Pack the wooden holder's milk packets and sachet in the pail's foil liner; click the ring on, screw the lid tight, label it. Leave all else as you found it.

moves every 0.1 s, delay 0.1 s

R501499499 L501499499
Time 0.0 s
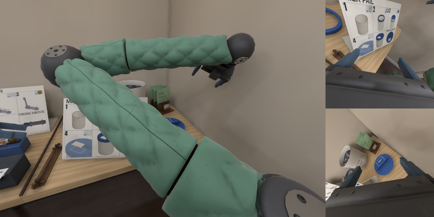C526 R547539408483563575590541486110e436515346 L378572350568551552569478431110e336620223 E456526

L501498499
R502496500e495504497 L501495500e501498503
R502492500e495500497 L501491500e501494503
R502488499e495496497 L502488500e502491502
R502486499e495494497 L502485499e502488502
R501483500e495492497 L501483499e502485502
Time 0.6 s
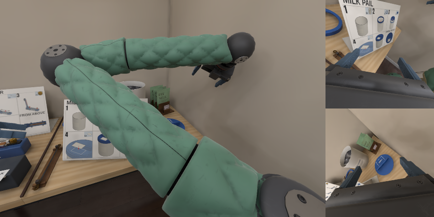C526 R547539408483563575590541486110e436515345 L378571350568551552569477431110e336620223 E456526

R501480500e495489497 L501479499e501482502
R501477499e495487497 L501477500e501480503
R502474499e495485496 L501474500e501478504
R502474500e495484496 L501473500e501477504
R502476500e495485497 L502475499e501479503
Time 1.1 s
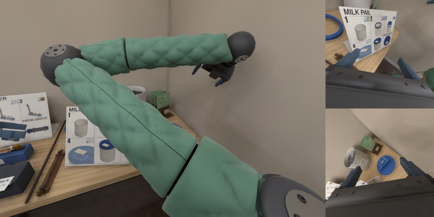C526 R547538408483563575590541486110e436515345 L378571350568551552569477431110e336619223 E456526

R501479499e495487497 L502478499e502481503
R501478499e494487497 L501477500e501480503
R501478500e495486497 L501477500e501479503
R502478500e495486497 L501477499e501480503
R502479499e495487497 L501479499e502481503
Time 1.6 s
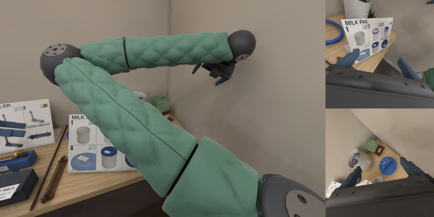C526 R547537408483563575590541486110e436514345 L378570350568551552569477431110e336619223 E456526

R502479499e494487497 L501478500e502481503
R502478499e494486497 L501477500e501480503
R502479500e494487497 L502478499e501480503
R501480500e494488497 L502479499e501481502
R501478499e494487497 L501477500e501480503
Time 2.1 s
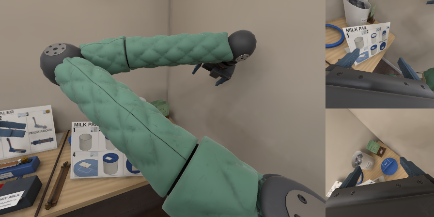C526 R547537408483563575590541486110e436514345 L378570350568551552569477431110e336619223 E456526

R502478499e494487497 L501478500e502481503
R502477500e495486497 L501477499e501479503
R502478500e494487497 L502477499e501480503
R502479499e494488497 L502478499e502481503
R502478499e494487496 L501478500e502480503
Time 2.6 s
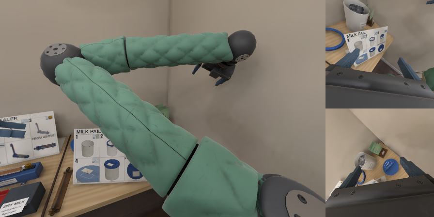C526 R547537408483563575590541486110e436514345 L378570350568551552569477431110e336619223 E456526

R502478499e494487496 L501478500e501480503
R501479499e494488496 L501479499e501481503
R501479500e494488496 L502478499e501481504
R502479500e494488497 L502478500e502481504
R502478499e494487497 L502477500e502480504
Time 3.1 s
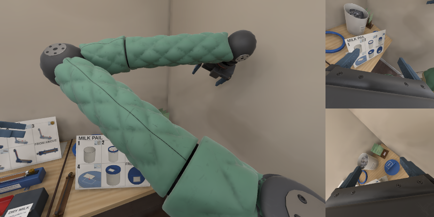C526 R547537407483563575590541486110e436514345 L378570350568551552569477431110e336619223 E456526

R502477499e494486497 L501477499e501479503
R502477499e494487496 L501477499e501479503
R502479499e494488497 L501479499e501481503
R502480500e494489497 L502479500e502481504
R502478500e494487496 L502477500e501479504
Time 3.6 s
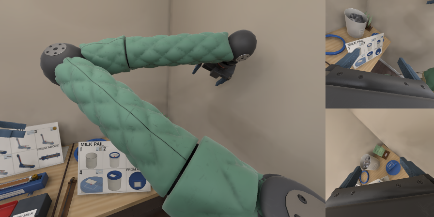C526 R547537407483563575590541486110e436514345 L378570350568551552569477431110e336619222 E456526

R502479499e494488496 L502478500e501480504
R502479499e494488496 L501478499e502481504
R502479499e494489496 L501478499e502481504
R502479499e494489496 L501479499e501481504
R502480499e493490496 L502480500e502482503
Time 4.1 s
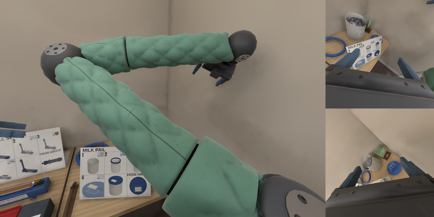C526 R547537407483563575590541486110e437514345 L378570350568551552569477431110e336619222 E456526

R502480500e493489496 L502479500e502481504
R502479500e493488496 L502478499e502480504
R502480499e493489497 L501479499e502480503
R502484499e493491497 L501484499e503483502
R502488499e493495496 L502487499e502487502
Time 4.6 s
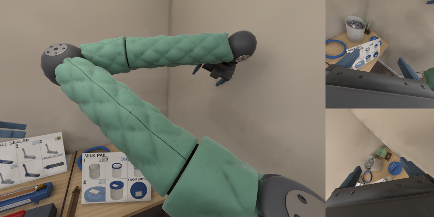C526 R547538407483563575590541486110e437514345 L378571350568551552569477431110e337620222 E456526

R502491499e493500496 L502491500e501492504
R502494500e494504496 L501494500
hold
hold
R502498499
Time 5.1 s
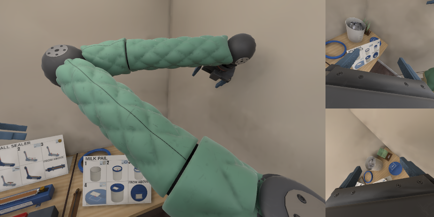C526 R547539407483563575590541486110e437515345 L378572350568551552569477431110e337620221 E456526

hold
hold
E504504
E524524
E553553
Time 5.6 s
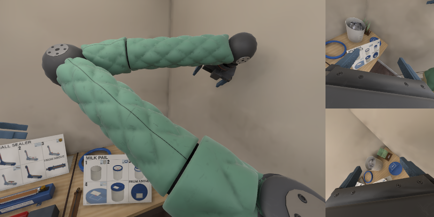C527 R549539407483563576590541485110e438515346 L380572351569551551569477431110e337620223 E457526

E578579
E586587
E570571
hold
hold
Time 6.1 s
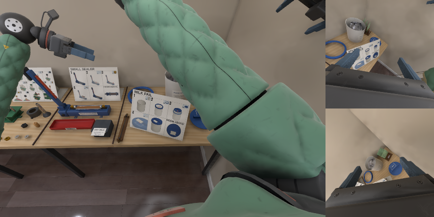C548 R610531379512563576579541454110e484507363 L432564388583551523539477411110e346612284 E478548

hold
hold
hold
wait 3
B502502498
B505504496
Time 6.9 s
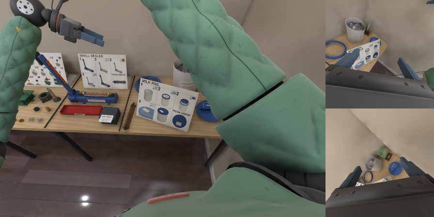C551 R616531375515563576577541451110e489506364 L438563391583551520536477409110e348612291 E480550

B507507495
L500499500 B510509493
B513511491
B515513490
B517515488
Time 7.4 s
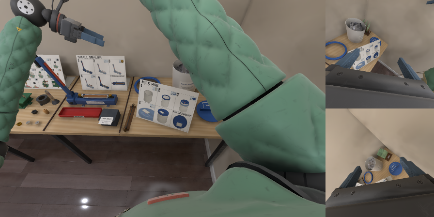C551 R615531376515563576577541451110e488507364 L438563392583551520536477409110e347612291 E480550

B520517486
B522519485
B523520484
B524521482
B526523481
